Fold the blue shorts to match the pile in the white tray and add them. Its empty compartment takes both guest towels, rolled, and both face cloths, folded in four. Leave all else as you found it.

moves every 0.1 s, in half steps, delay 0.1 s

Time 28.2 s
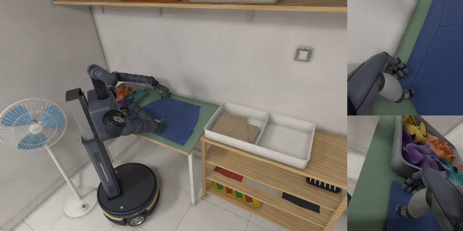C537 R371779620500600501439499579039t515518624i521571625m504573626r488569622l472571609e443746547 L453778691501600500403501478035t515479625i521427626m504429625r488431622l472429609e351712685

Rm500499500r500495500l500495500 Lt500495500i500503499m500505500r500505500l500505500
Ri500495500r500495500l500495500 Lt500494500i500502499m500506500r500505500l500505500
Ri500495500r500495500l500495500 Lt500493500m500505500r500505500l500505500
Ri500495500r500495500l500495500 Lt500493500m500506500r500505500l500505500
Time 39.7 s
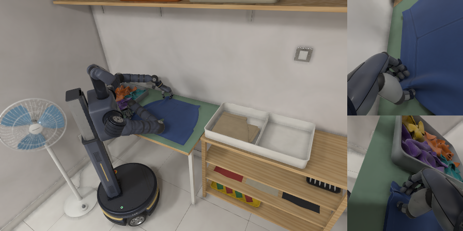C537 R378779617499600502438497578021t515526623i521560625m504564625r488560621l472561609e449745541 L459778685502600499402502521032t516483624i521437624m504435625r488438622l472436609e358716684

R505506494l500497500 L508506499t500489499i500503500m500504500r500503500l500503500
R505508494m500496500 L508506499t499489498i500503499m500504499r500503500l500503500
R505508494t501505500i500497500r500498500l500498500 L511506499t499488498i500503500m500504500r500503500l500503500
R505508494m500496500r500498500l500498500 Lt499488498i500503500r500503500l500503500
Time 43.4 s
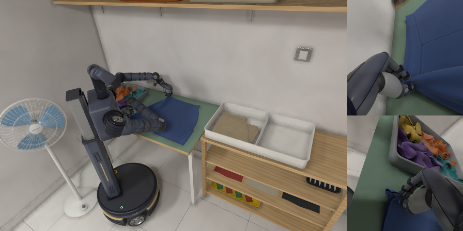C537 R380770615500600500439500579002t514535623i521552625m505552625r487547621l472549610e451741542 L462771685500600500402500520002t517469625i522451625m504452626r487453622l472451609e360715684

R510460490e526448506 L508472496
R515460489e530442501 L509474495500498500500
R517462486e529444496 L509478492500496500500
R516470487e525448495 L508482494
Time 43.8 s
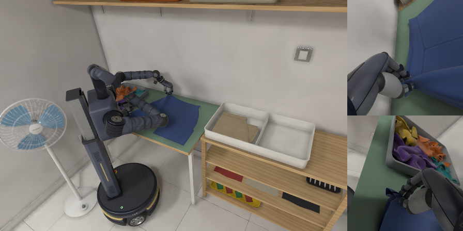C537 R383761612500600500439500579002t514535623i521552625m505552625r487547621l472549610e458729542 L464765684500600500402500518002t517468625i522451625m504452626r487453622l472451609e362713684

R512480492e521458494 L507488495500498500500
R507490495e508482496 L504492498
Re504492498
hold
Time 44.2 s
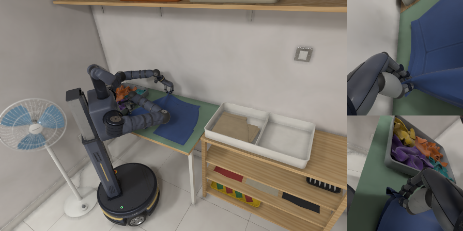C537 R385758611500600499439500579002t514535623i521552625m505552625r487547621l472549610e460723541 L465763683500600500401500517002t517468625i522451625m504452626r487453622l472451609e362712684

hold
hold
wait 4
R508488494e512480492 L505496497
R519478487502498501500e522458482 L512492492502500501500
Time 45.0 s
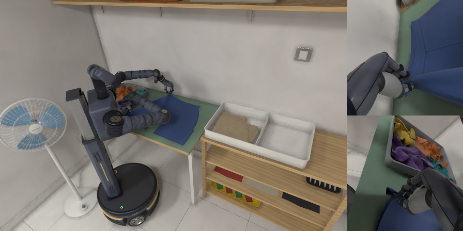C537 R385758611500600499439500579002t514535623i521552625m505552625r487547621l472549610e460723542 L465763683500600500401500517002t517468625i522451625m504452626r487453622l472451609e362713684

R529468480503498503500e534438468 L519488487503500503500
R536464475502498504500e533446460 L521486484503500503500
R538462472502498504500 L523486485503500503500
R538464472502498504500 L523486485502500504500
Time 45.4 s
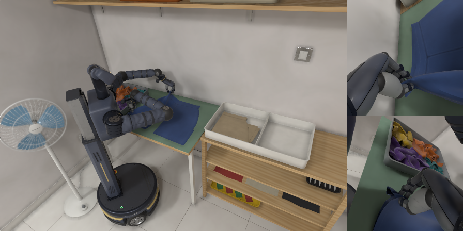C537 R392750606497600501438497578002t514535623i521552625m505552625r487547621l472549610e468711533 L469760680498600502401498517002t517468625i522451625m504452626r487453622l472451609e367712684

R540466473502498504500 L523486485
R543468473503498505500 L522488482503500503500
R543470470505498504500 L522488482503500503500
R543474470503496503500 L524488483502502504500
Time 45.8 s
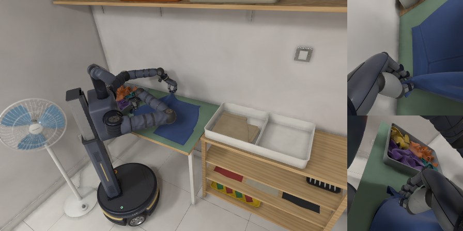C537 R401743600494600504437493577002t514535623i521552625m505552625r487547621l472549610e472710521 L474758676496600504402495517002t517468625i522451625m504452626r487453622l472451609e373711682

R543478470503496505500e511514449 L524490483502500504500
R545480470504498508500e510524441 L524490483503498503500
R547480468504498508500e508520440 L525490482505498504500
R546480466505498507500 L526490480503498505500
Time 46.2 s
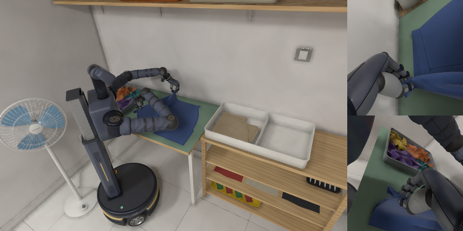C537 R410738594490599507436488576002t514535623i522552625m505552625r487547621l472549610e474713512 L478756673493600505402492516002t517468625i522451625m504452626r487453622l472451609e378711681

R546480466505496507500 L525492482503498505500
R548482467504496508500 L525492482503498505500
R551486467504498508500 L525494482503498505500
R551490467506498508500 L526494480505498504500
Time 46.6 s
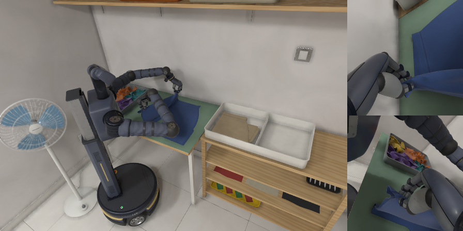C537 R421734586483598511435481573002t515535623i522552625m505552625r487547621l472549610e475717495 L484754669488599507402487515002t517468625i522451625m504452626r487453622l472451609e388709677

R549492465506496508500 L525496482505498504500
R546496466504496508500 L525498482502500504500e531490484
R547500468504498508500 L524500483502498504500
R547506468505498509500 L524502483505496504500
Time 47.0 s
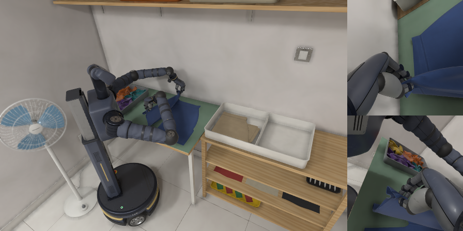C537 R430733580478596514434475571002t515535623i522552625m505552625r487547621l472549610e473720487 L489754665485598509402484513002t517468625i522451625m504452626r487453622l472451609e393708675

R548512467508498509500 L524506481505496504500
R548518467506498508500 L525506482505498504500
R548522467505496509500 L524508483505498504500
R548524467505496509500 L524510483505496504500
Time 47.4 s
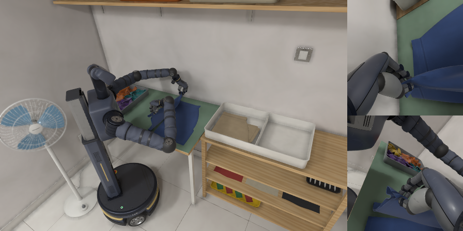C537 R440736573471594519435466569002t515535623i522552625m505552625r487547621l472549610e470725477 L494755662482598512402481510002t517468625i522451625m504452626r487453622l472451609e400708671

R547528468506498508500 L524512483503496503500
R544530469506498508500e484514469 L522512482503496503500
R544530469505498509500e486512476 L521514484505496504500
R543530470505498509500e485516480 L521514487505498504500
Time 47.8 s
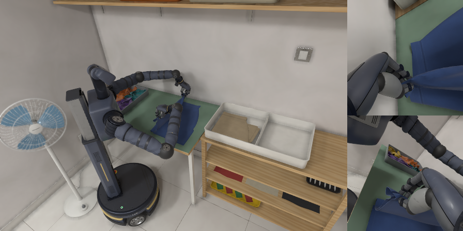C537 R451743565463590523437457565002t515535623i522552625m505552625r487547621l472549610e465731468 L500758658478597514403477506002t517468625i522451625m504452626r487453622l472451609e408708664

R541532472506498508500e487514484 L521514487502498504500
R538532472506498508500 L520514485502498504500
R538536472505498507500 L520516485503498503500
R537538474505498507500 L519518487503498503500
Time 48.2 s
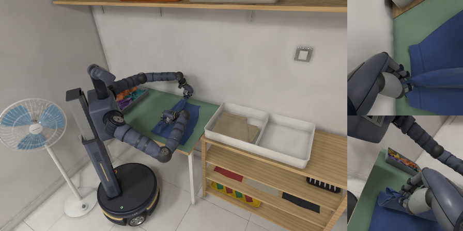C537 R458749560458587527439451562002t515536623i522552625m505552625r487547621l472549610e463733466 L504761655475596516403474505002t517468625i522451625m504452626r487453622l472451609e413708660

R536540475506498508500 L519520487503498503500
R536542475506498508500 L519520487503498503500
R535544477505498507500 L519522487503498503500
R535544477505498507500 L517522488505498504500
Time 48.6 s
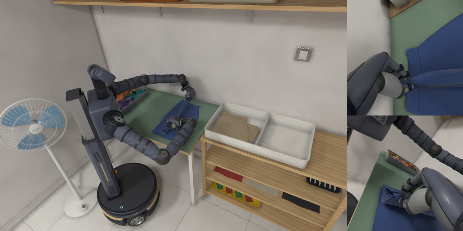C537 R466758554453583530441445559002t515536623i522552625m505552625r487548621l472549610e461737465 L508765652473595517404472503002t517468625i522451625m504452626r487453622l472451609e418710654

R532544477505498507500 L517524488505498504500
R531546479503498505500 L517524488503498503500
R529548480503498505500 L517526488503500503500
R528546482503500505500 L516526490503500503500
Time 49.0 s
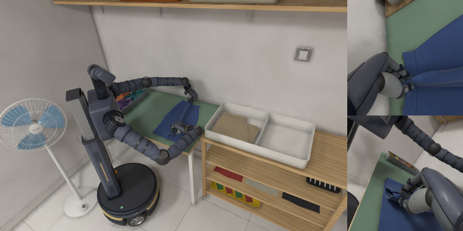C537 R474769549448578533443439555002t514536623i522552625m505552625r487548622l472549610e460742469 L512771649470593519405469501002t517468625i522451625m504452626r487453622l472451609e424712644

R521536484502500504500e503504513 L512522492
R515524489500500503500 L508514494502500501500
R507512495 L504506498
hold
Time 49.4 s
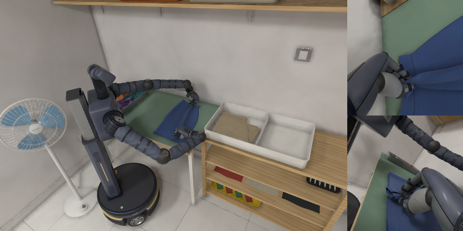C537 R477774547446577534445437555002t514536623i522552625m505552626r487548622l472549610e460742471 L514775648469593520405468500002t517468625i522451625m504452626r487453622l472451609e427713639

hold
hold
Rt502510497i499494498m500497498r500501500l500502500 L499500502499500502500t499483495i498507497m501503498r500498500l500498500
R500498500t501501500i499503500m499505500r500509501l499507501 Lt498493497i499496500m500493499r500492500l499490501
R497496500t501492501i500514501m499512500r500516500l499518501 L500498500t498504499i500484501m500485500r499482501l499479501
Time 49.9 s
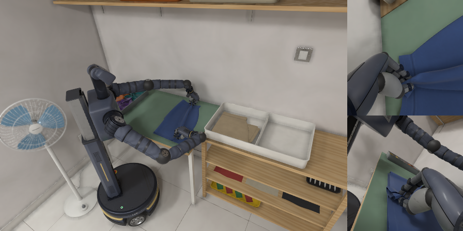C537 R477775547446577534445437555003t514535623i521553626m505553626r487550622l472550610e460743472 L514775648468593520405468500002t517468625i522450625m504452626r487452622l472450609e427713637

R496494502t501488501i500514499m500512499r500517500l500519500 L500496500t498509500i499482501m500483500r499479501l501479500
R496494502t500488501i500514500m500513500r501512499l501514499 L500496500t498511500i499482499m500486499r501487500
R497494503t500494500r501508499 L500496500i499492499m500491499r501493499
R499496502i500503500l501504499 Lt500502500
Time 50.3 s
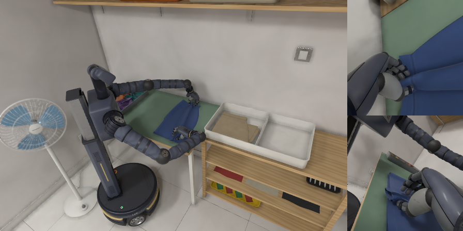C537 R477774547446577534445437555026t515525624i521567625m504566625r487567622l472569610e460742471 L514774648468593520405468500026t515475624i521432626m504434626r487432622l472429610e428713637

R499496502m500501500r500502500 L500498500i500501500
hold
hold
hold
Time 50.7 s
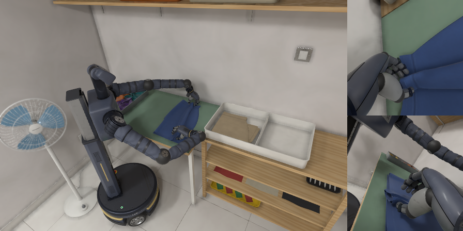C537 R477773548446577534445437555032t515523624i521570625m504570625r487571621l473573609e460742471 L514774648468593520405468500032t515477624i521430625m504430625r487430622l473427610e428713637

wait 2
R508492496 L500490497
R518484491498500499500 L501480496498500499500
R523472488498500496500 L499468494498500496500
R527466486497500495500 L496460492497500495500
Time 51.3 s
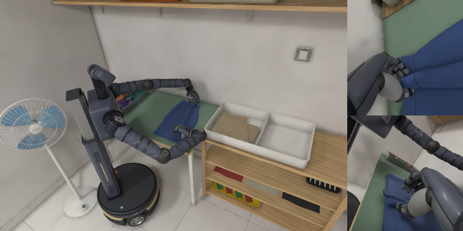C537 R479771546446577533445438555032t515523624i521570625m504570625r487571621l473573609e461741471 L514771647469593519405468501032t515477624i521430625m504430625r487430622l473427610e427712638

R526462490495500491500 L492456494494500492500e477478543
R525462495492500488500 L487458494492500491500
R524460499491500485500 L478460495493500489500
R523460501491500485500 L473458496493500489500
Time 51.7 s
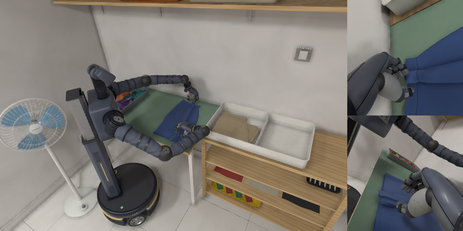C537 R485763544452583530440445558032t515523624i521570625m504570625r487570621l473573609e463736471 L512762646475596516403474502032t515477624i521430625m504430625r487430622l473427610e423708647

R523458503491500485500 L465458495492500488500
R521458507491500485500 L461460497490500490500
R515466507492500488500e513468503 L467470499494500492500
R511476506494500492500e510476503 L476480498497500495500
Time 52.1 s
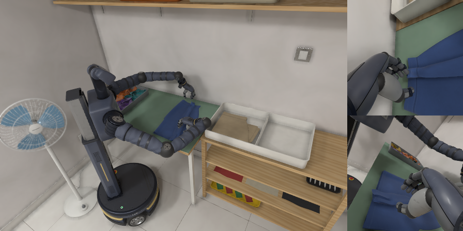C537 R490753545462590524434456561032t515523624i521570625m504570625r487570621l473573609e467728472 L504753645484598510401484503032t515477624i521430625m504430625r487430622l473427610e411706662

R506488502 L487490497
L497496500
R500500500
hold
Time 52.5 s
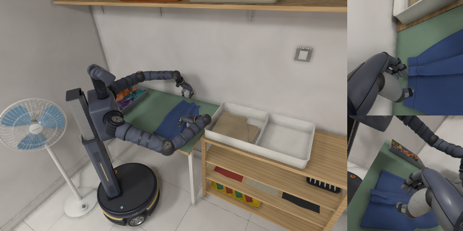C537 R491752545464590522434458562032t515523624i521570625m504570625r487570621l473573609e468727473 L503752645485598510401485503032t515477624i521430625m504430625r487430622l473427610e409706663

R499500504t500504500i500496500m500496500r500496500l500496500 L498500499t500495500i500503500m500503500r500504500l500503500
R494500516498500496500t500511500i500489500m500488500r500489500l500488500 L496502499498498499500t500488500i500511500m500511500r500511500l500511500
R489502530498500493500t500504500i500496500m500497500r500494500l500494500 L491506498497498497500t500494500i500506500m500506500r500505500l500506500
R484502544495500491500t500505499i500498499m500499499r500495500l500495500 L487510497497498495500t500495499m500501500r500505500l500506499
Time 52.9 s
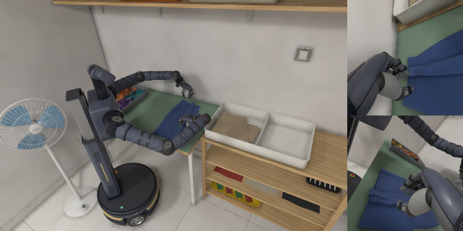C537 R491752548466591522433460563019t515530624i521563625m504563626r487564622l473565609e468727473 L502752644486599509401485502018t515470625i521437625m504436625r487436622l472434610e409706664

R480506553493500489500t500501500i500497500m500496500r500497500l500497500 L485514496497496495500t500498500i500503500m500503500r500503500l500504499
R477508556493500486500t500502500m500495500 L487518494497496495500t500497499i500502500m500501500r500504500
R478512555493500486500t500502500 L488518493495496493500t500493498i500504499m500503499l500502500
R481514552492502488500t500503501i500498500m500498500r500499500 L488520490495496493500t500498500i500502500m500503500
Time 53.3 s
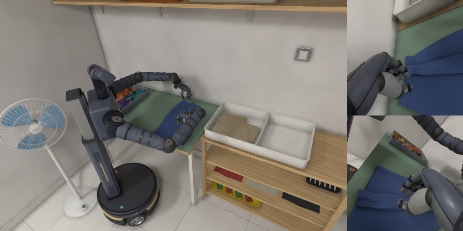C537 R486754560474595516430470564013t515532624i521560625m504559625r487560622l473561609e470728480 L499756643490599505400490500010t515465623i521440625m504439625r487441622l472439609e404710667

R481516549492502488500t500501500m500499500e507496526 L488522490497496495500t500498500i500502500m500501500
R480518546493500486500t500507498i500495499m500497499e505494522 L489522488498496493500t500495499i500504499m500501500
R480522540495500488500t500502500i500499500m500500499 L489524488495496493500t500501501i501500500m500501500
R480524538495500488500m500501500 L490524487495496493500t500499500i500501500
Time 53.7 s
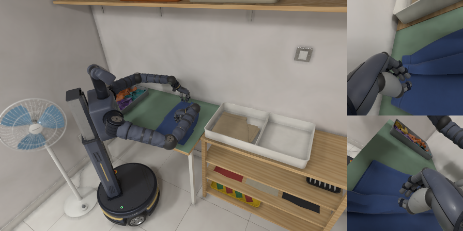C537 R482759570483598511428481566005t515537623i521556625m504557625r487559622l473561609e471727485 L497761640495600502400495497004t515461623i521444624m504440625r487441622l472439609e401713670

R481524536493500486500 L490526487497496495500t500495498i500503499m500502499
R481524533493500486500i500501500m500500501 L490526487497498495500t500502501i500499501m500500501e486510507
R480526530493500489500 L490528487497498495500i500498501m500500501
R480532528495500491500 L491530485498498496500
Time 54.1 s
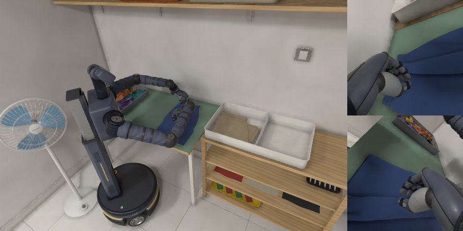C537 R479764577492600505426491567008t515535624i521558625m504559625r487559622l473561609e471728490 L495767637499600500400499495006t515463624i521443625m504441625r487441622l472439609e398716671

R481536526496500492500 L494532482
R482544522496500492500 L498534480t500501500
R485546519495500493500 L499536479
R489538514497500495500 L501530483
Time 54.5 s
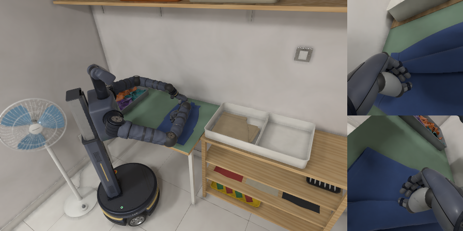C537 R475772582498600502426497567008t515535624i521558625m504558626r487559622l473561609e471730493 L494773634500600499400500495008t515465625i521442626m504441626r487441622l472439609e398719670

R492526509498500496500e499502504 L502522488
R495514503 L499510494
hold
hold
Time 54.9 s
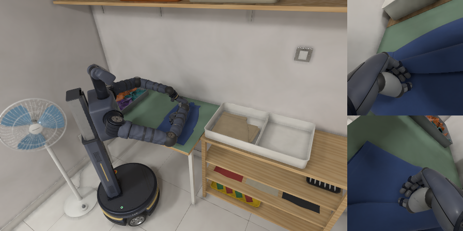C537 R474777583500600500426500567008t515535624i521558625m504558626r487559622l473561609e470732495 L495777632500600499400500495008t515465625i521442626m504441626r487441622l472439609e399721669

L500500500
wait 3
R505500497 L504500498
R511500493 L509500495
R516500490 L515500491
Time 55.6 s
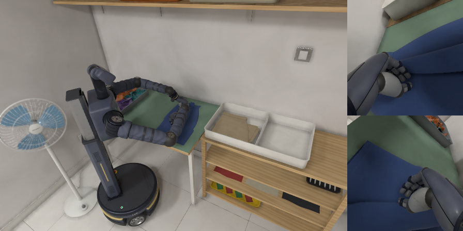C537 R475777583500600500426500567008t515536624i521558625m504558626r487559622l473561609e470732495 L495777632500600499400500495008t515465625i521442626m504441626r487441622l472439609e399721669

R519500487 L517500488
R520500485 L519500487
R521500487 L519500487
R521500487 L519500490
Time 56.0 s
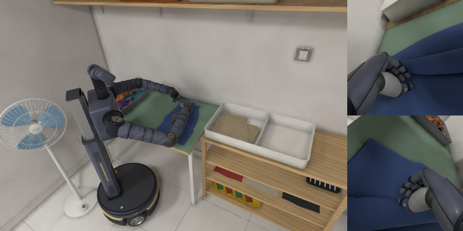C537 R479777580500600501426500567008t515536624i521558625m504558626r487559622l473561609e470731494 L499777629500600499400500495009t515465625i521442626m504442626r487441622l472439609e403722666

R521500487 L519500490
R521500487 L517500488
R520500485 L519500487
R520500485 L520500488
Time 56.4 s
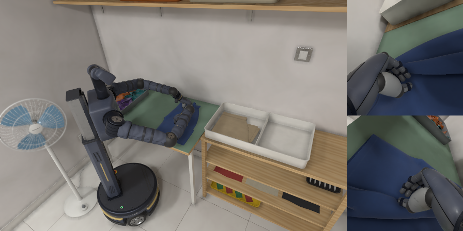C537 R484777577500600500426500567008t515536624i521558625m504558626r487559622l473561609e471731493 L503777626500600499400500495009t515465625i521442626m504442626r487441622l472439609e407722662

R521500487 L519500490
R521500487 L519500490e517492486
R521500487 L517500488
R521500487t500499500 L517500488503500500500
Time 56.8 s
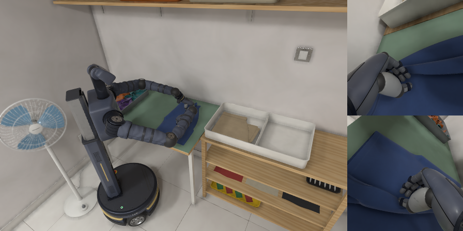C537 R488777574500600501426500567008t515536624i521558625m504558626r487559622l473561609e471730492 L507777624500600499400500495009t515465625i521442626m504442626r487441622l472439609e411721659

R520500488 L517502488
R516500490498500499500 L515500491
R511500493 L509500495
R504500495 L505500497
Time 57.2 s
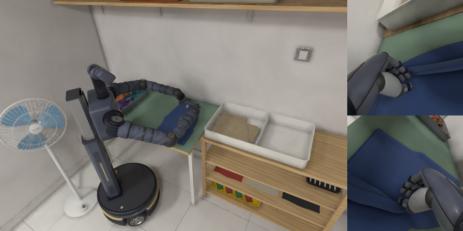C537 R492777572500600500426500567008t515536624i521558625m504558626r487559622l473561609e471729492 L510777622500600501400500495009t515465625i521442626m504442626r487441622l472439609e413721656

hold
Li500499500
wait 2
Lt500499499
hold
R507498498 L505498497t500498499
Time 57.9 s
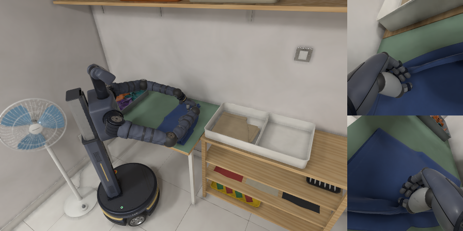C537 R492777571500600500426500567008t515535624i521558625m504558626r487559622l473561609e471729492 L511777622500600501400500495009t515466625i521441625m504442626r487441622l472439609e414721655

R514494493 L511494493t500499500
R521490487 L517490488498500499500t500500501
R527490483 L523490485
R530492483 L524490483
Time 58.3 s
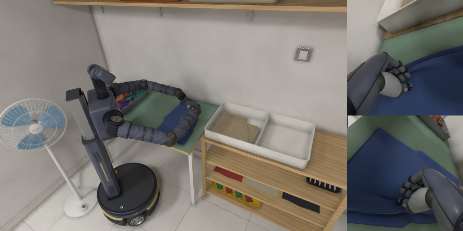C537 R495776570500600500426500567008t515535624i521558625m504558626r487559622l473561609e471728492 L513776621500600500400500495008t515464624i521441625m504442626r487441622l472439609e415721654

R530494483 L525492485
R530494483 L525494485
R528494482 L524496483
R527494483 L519494487
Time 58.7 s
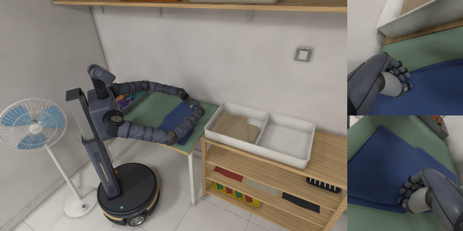C537 R501775566500600500426500567008t515535624i521558625m504558626r487559622l473561609e472727493 L518775617500600500400500495008t515465625i521441625m504442626r487441622l472439609e420720648

R523492485 L515492489
R519486487500500500500 L512488492
R517482486 L509486492500500500500
R516478484 L506480489
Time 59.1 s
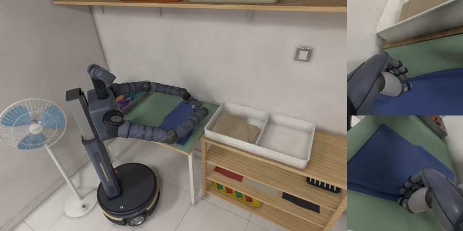C537 R506773563500600500426500567008t515535624i521558625m504558626r487559622l473561609e473725493 L522773615500600500400500495008t515465625i521441625m504442626r487441622l472439609e423719644

R513472485 L505476488
R510466485 L503472490
R507464485e506478489 L500472490
R505472488 L499476492
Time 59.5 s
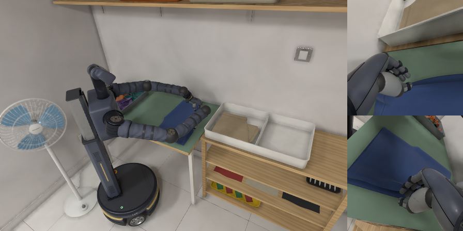C537 R509767559500600500426500567008t515535624i521558625m504558626r487559622l473561609e473722492 L523768612500600500400500495008t515465625i521441625m504442626r487441622l472439609e424717642

R504478493 L499484494
L500492497
R500496500
hold
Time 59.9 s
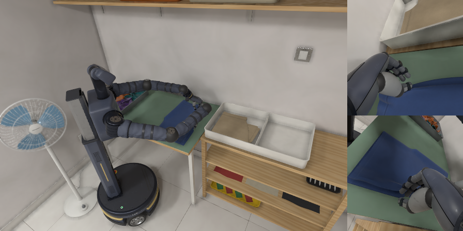C537 R510762557500600500426500567008t515535624i521558625m504558626r487559622l473561609e474719491 L523765611500600500400500495008t515465625i521441625m504442626r487441622l472439609e425716642

hold
R494488508500508500500t500496500i500504500m500504500r500504500l500504500 L485488509t500504500i500497500m500497500r500497500l500497500e492488519
R487474515500518500500t500488500i500513500m500513500r500512500l500510500 L472474516500498500500t500512500i500489500m500488500r500490500l500490500
R480458525500526500500t500480500i500521500m500516500r500518500l498519500 L455458523t500520500i500481500m500483500r500485500l500484501
R476448529500532500500t500475500i500525500m500525500r500523500l499524500 L446450525500498500500t500525500i500476500m500480500r500479500l500476500
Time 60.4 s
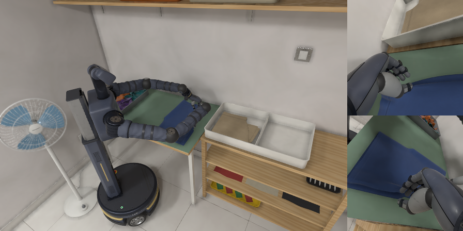C537 R508759560500600500432500573024t515528624i521566625m504566626r487567622l472568609e474718488 L519761613500600500400500494022t515472625i521435626m504434626r487435622l472433609e421713649

R475448531500536500500t500481500i500518500m500519500r500517500l500516500 L443450528500496500500t500520500i500481500m500483500r500484501l500481500
R476454529502536501500i500510500r500512500l502507500 L446454528499496502500m500487500r500486500l501488499
R476462527502536501500l502501500e499486476 L447460526500496503500
R477468525500536500500l501502499 L448466525r500495499l500499500
